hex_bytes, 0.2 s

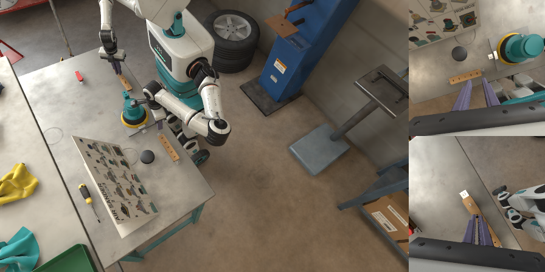R -416 1164 1020, 0 100 0, 99 0 -11, 8. L -134 1036 601, 0 100 0, -43 0 90, 31. Base. Camera 1203, 7 88 46, 100 -8 0

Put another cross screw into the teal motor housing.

7F680863B818809801FFF800800800800800800C1C800800800
